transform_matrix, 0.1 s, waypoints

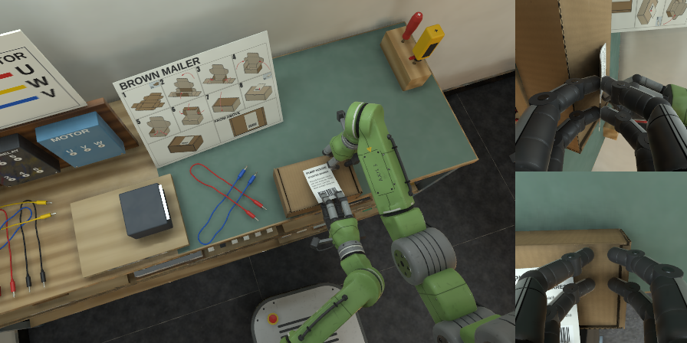R 548 -158 90, 1 0 -100, 1 -100 0, 13, tips 19 -14 146, 18 15 146, -18 15 147, -18 -15 147. L 445 -91 107, 93 -6 -36, 36 -2 93, 0, tips 18 5 147, 18 -7 147, -18 -7 146, -18 6 146. Base. Camera 259 161 1092, 30 -8 -95, -26 -97 0
right matrix: 1.000 0.013 0.009 0.548 0.013 -1.000 0.003 -0.158 0.009 -0.003 -1.000 0.090; gripper: 0.013; thumb: 0.019 -0.014 0.146; index: 0.018 0.015 0.146; middle: -0.018 0.015 0.147; ring: -0.018 -0.015 0.147
left matrix: 0.064 0.363 0.930 0.445 0.998 -0.023 -0.059 -0.091 0.000 0.932 -0.363 0.107; gripper: 0.000; thumb: 0.018 0.005 0.147; index: 0.018 -0.007 0.147; middle: -0.018 -0.007 0.146; ring: -0.018 0.006 0.146
base: 0.000 0.000 0.000

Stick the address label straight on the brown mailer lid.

right matrix: 1.000 0.006 -0.003 0.548 0.006 -1.000 0.001 -0.158 -0.003 -0.001 -1.000 0.085; gripper: 0.016; thumb: 0.018 -0.015 0.147; index: 0.018 0.016 0.147
left matrix: 0.064 0.450 0.891 0.456 0.998 -0.031 -0.056 -0.091 0.002 0.892 -0.451 0.122; gripper: 0.001; thumb: 0.018 -0.001 0.144; index: 0.018 0.001 0.143; middle: -0.018 -0.001 0.142; ring: -0.018 -0.001 0.143
base: 0.000 0.001 0.000
